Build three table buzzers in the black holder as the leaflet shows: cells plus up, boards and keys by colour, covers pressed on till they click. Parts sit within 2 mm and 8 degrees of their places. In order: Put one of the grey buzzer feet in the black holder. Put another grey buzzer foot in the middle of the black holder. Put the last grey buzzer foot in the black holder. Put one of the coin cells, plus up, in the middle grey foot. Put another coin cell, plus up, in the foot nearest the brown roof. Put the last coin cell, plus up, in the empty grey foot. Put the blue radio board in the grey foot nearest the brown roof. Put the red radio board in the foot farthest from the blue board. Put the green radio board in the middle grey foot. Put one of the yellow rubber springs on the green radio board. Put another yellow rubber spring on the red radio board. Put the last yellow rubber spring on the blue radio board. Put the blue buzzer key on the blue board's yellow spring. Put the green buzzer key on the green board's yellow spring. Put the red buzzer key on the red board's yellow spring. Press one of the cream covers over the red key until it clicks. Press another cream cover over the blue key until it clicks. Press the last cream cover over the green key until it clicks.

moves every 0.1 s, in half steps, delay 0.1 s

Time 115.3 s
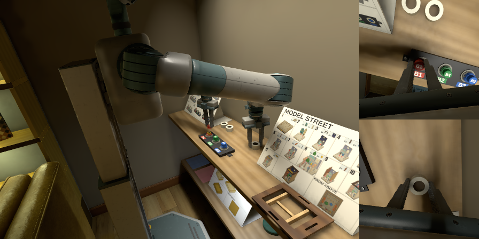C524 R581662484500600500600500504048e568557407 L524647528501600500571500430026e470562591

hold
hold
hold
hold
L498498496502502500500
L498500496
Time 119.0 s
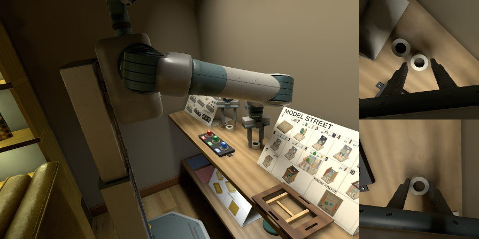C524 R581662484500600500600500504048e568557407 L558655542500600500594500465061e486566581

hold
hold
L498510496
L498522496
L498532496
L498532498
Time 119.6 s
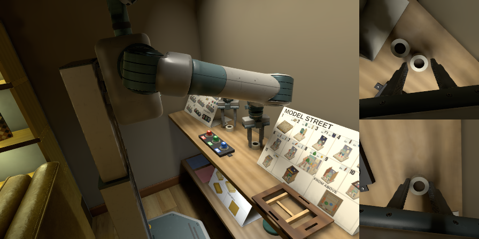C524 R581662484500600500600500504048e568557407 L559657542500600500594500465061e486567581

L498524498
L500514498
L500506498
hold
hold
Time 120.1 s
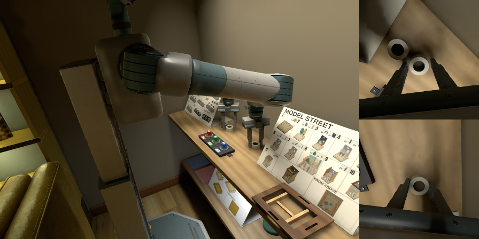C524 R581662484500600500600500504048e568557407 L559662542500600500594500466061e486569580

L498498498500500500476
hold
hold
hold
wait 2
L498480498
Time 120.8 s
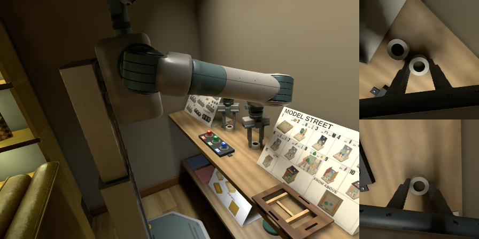C524 R581662484500600500600500504048e568557407 L558662542500600500594500466048e486569580

L494462496
L481434489500496500500
L461414480500494500500
L432410466500490500500
L403420454500490502500
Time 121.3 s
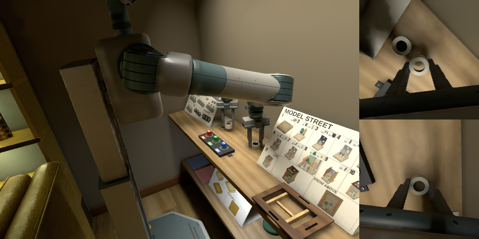C524 R581662484500600500600500504048e568557407 L556654541501600500594500467048e484566583

L378440441500488502500
L364460434500488502500
L364482434498488502500
L376500441498490502500e457512513
L409518455498492502500e470514506
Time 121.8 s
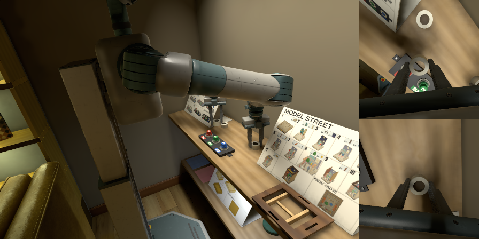C524 R580662484500600500600500504048e568557407 L534642531501600501597499474048e474563589

L444528473
L473524486
hold
hold
hold
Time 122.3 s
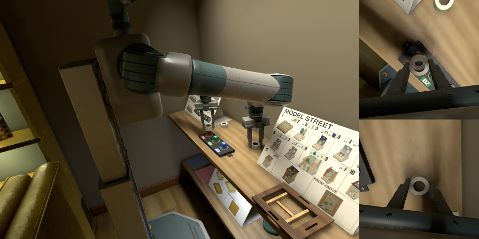C524 R581662484500600500600500504048e568557407 L523646525500600500597500478048e469566590

hold
L500510498502500500500
L500524498
L500542496
L498552496
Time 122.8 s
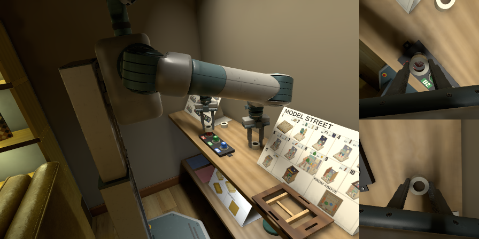C524 R581662484500600500600500504048e568557407 L523649525500600500598500478048e469567589

L498548498
L498534500
L500524498
L498520498
L498518498
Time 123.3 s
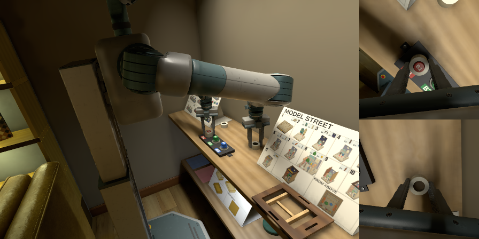C524 R581662484500600500600500504048e568557407 L523657525500600500598500478048e469570588

L498522498
L498522498
L498518498500500500500
L498508498
L498498498
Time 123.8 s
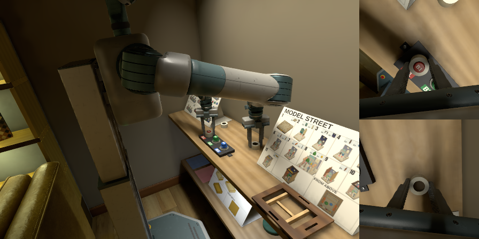C524 R580662484500600500600500504048e568558408 L523657525500600501598500478049e469571587

L498496498
hold
hold
hold
L498496498500500500515
hold
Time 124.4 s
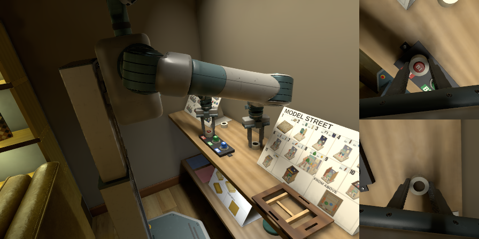C524 R581662484500600500600500504048e568558407 L523657525500600500598500478048e469571588

hold
hold
R498488498 L500490498
R498472498 L500474498
R486446499 L500454502
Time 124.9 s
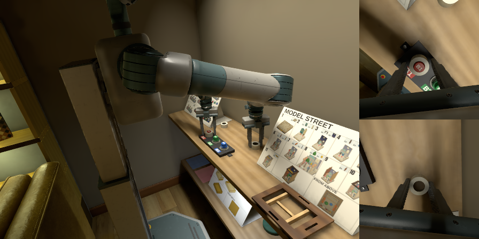C524 R580661484500600500600500504048e568557407 L523656525500600500598500478063e469571588

R466422500e517450489 L500434508
R432410502e519442487 L504434534
R396416502e516446493 L510450570502498500500
R364432504 L526474603504486500497
R346450505 L549490621512464499500
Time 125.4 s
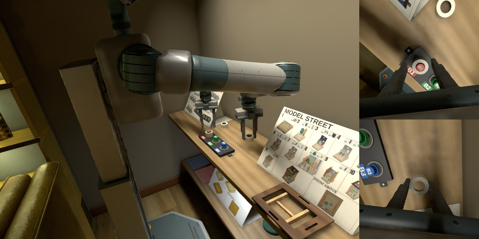C524 R570647484501600501600499504048e572548405 L524646532500600501598500478063e467565591

R342472506 L577500620520442499500
R350490505 L607502606524428501500
R378510501 L621510585524430501500
R418524499 L622524565520444501500
R456528499e489522517 L597538544514462501500
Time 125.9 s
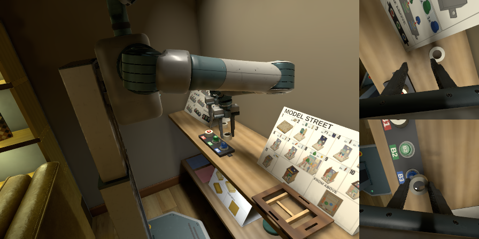C524 R542643486501600500600499504048e571548410 L541647554497599512598501517060e471562591

L566546526
R490508499 L535538512
L514526503
hold
L500502498502500498500
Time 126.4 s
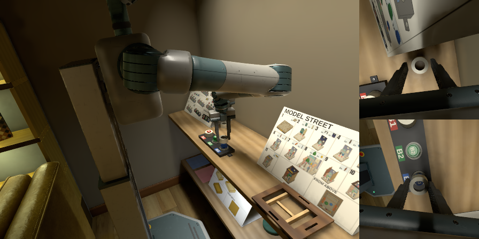C524 R538646486500600500600500504048e569551412 L552654559494599516596501530060e482566584

R500498498
hold
hold
hold
R500510498 L500510496
R500524498 L500522496
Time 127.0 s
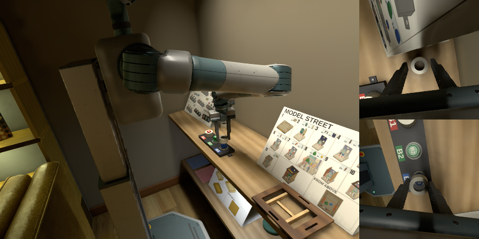C524 R538646486500600500600500504048e569551412 L552655559495598517596500530060e482567584

R500544498 L500532496
R498554498 L498532498
R498548498502500500500 L498526498
R498534498
R498524496 L500506498
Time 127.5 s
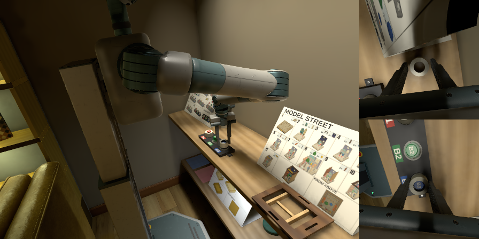C524 R538654486500600500600500504048e567556412 L552660558495598517596500530060e482569582

R500520496 L500500498502500500477
R500518498
R500522498
R500524496
R500520498
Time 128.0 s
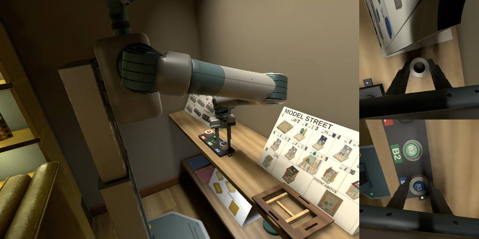C524 R538657486500600500600500504048e567558412 L552661558495598517596500530048e482570581

R500510496
R500502496
R500500496
hold
hold
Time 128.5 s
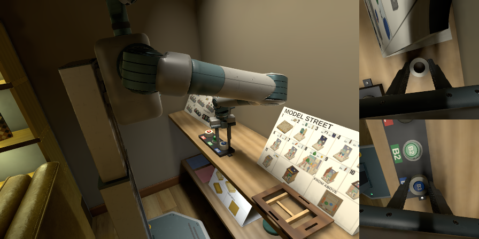C524 R538657486500600500600500504048e567558412 L552661558495598517596500529048e482570581

hold
R498498498
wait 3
R498498498500500500515
hold
hold
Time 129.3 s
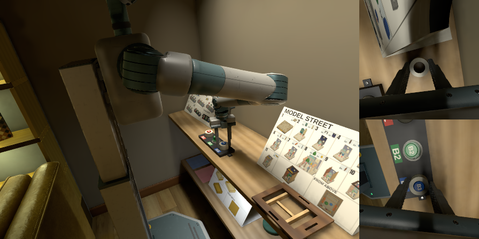C524 R538656486500600500600500504063e567558412 L553661558495598517596500529048e482570582

hold
R500492498 L498492498
R500478496 L498476496
R500460492500500500517 L495454486
R497440484 L486428463
R492428462 L472414434
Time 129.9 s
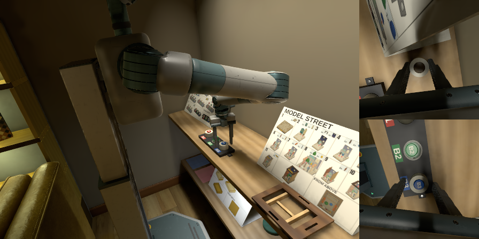C524 R538653485500600500600500504080e567557412 L552657558495598517596500530048e482569582

R484424429 L456418403
R475430393 L445432379
R470434370e530456396 L437450362
R469442358e523458390 L435464354
R467448356e519460385 L431476350498500502500
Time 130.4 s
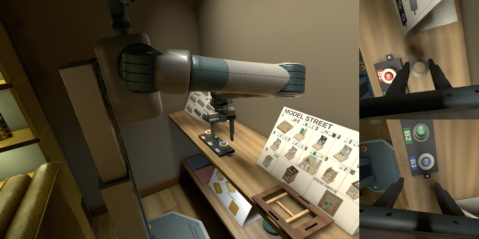C524 R534639469500600501600499504080e573548399 L543644537496598517596499529048e483567583

R470456368 L433486352
R476466395 L435498362e547538443
R482476427 L447510383e549522449
L463524422e536514462
L479528455e521510477
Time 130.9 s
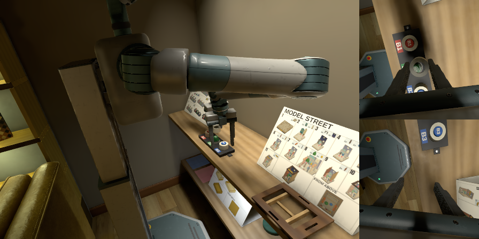C524 R530632447500600501600500504080e575542380 L532642510495598517596500529048e492574573

R496498494
hold
hold
hold
hold
hold
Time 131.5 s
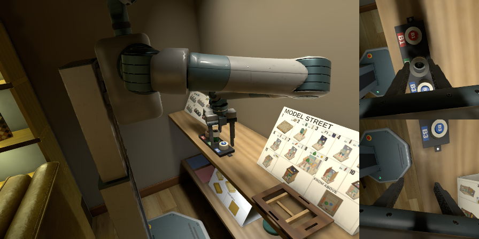C524 R529631446500600500600500504080e575542378 L530646506495598517596500530048e494575570

hold
hold
R498500500 L498500500
hold
R498500500
L498498500
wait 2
L498510500
L498524500502500498500
L496544500
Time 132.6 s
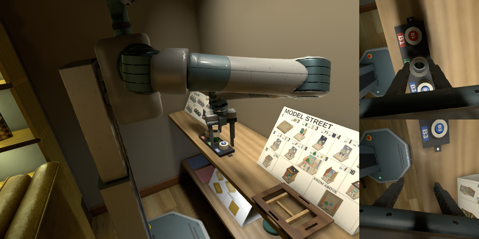C524 R530632446500600500600500504080e575542379 L530646507495598517596500529048e494575570

L498554500
R498498500 L498546500
L498534498
L498524498
L498520498
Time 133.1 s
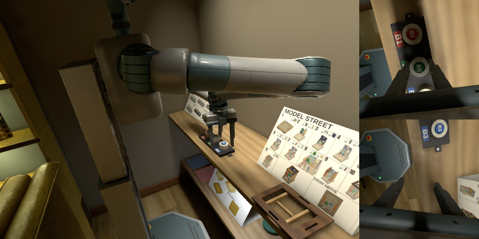C524 R530632446500600500600500504080e575542379 L530655507495598517596499530048e492579569

L498518498
L498522500
L498522500
hold
L498508500
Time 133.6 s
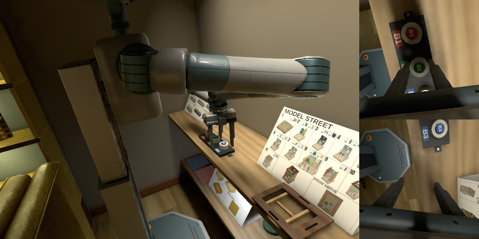C524 R529631446500600500600500504080e575542379 L530657507496598518596499529049e492579568

L498496500
hold
L498494500
hold
hold
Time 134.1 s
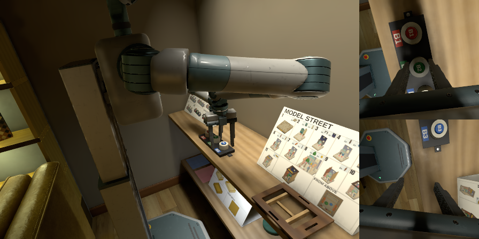C524 R530632446500600500600500504080e575542379 L530657507495598517596499529048e492580569

hold
hold
L498498500500500500515
hold
hold
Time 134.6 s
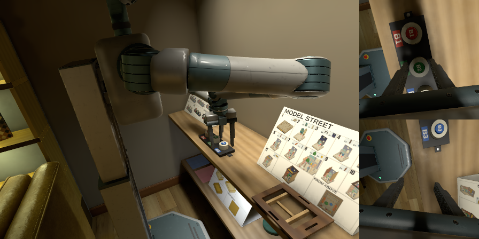C524 R530631446500600500600500504080e575542379 L530656507495598517596499530063e492579569

hold
L498496498
L498478498
L500452500500500502517
L504416506
L511392519
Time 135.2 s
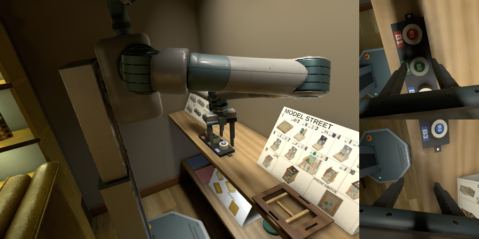C524 R530632446500600500600500504080e575542379 L530652507495598517596500529079e492578569

L529400546500500500500
L551426575
L578446599
L595454608
L590458595
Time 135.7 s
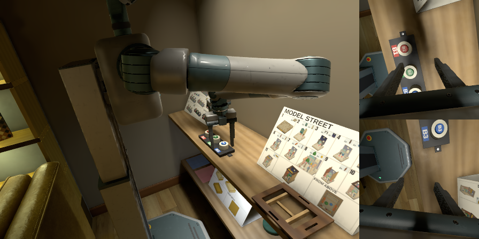C524 R529631446500600500600500504080e575542379 L539636519495598517596500529080e493567576

L573466572
L543478541
L521488521
hold
hold
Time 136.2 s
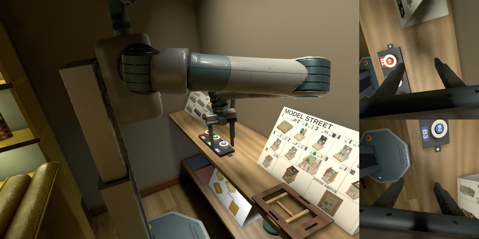C524 R530632446500600500600500504080e575542379 L550631531495598517596500529080e494560579

hold
L498498498
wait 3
L498498496
hold
hold
L498498498
hold
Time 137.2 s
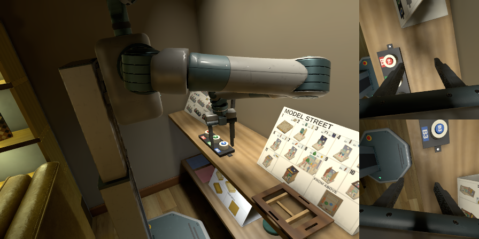C524 R530632446500600500600500504080e575542379 L551631531495598517596500529080e494560579

hold
hold
hold
hold
hold
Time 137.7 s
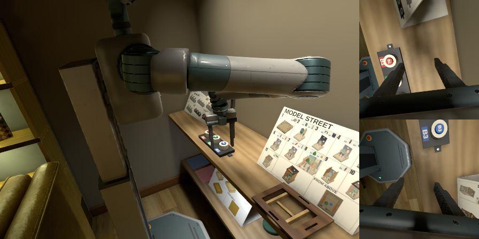C524 R529632446500600500600500504080e575542379 L550631531495598517596500529080e494560579

hold
hold
hold
hold
hold
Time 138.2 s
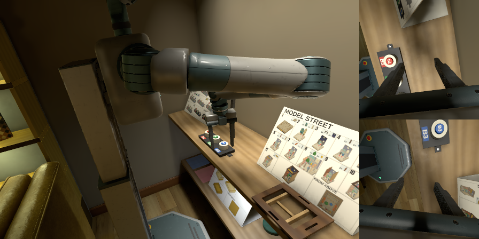C524 R530632446500600500600500504080e575542379 L550631531495598517596500529080e494560579

done
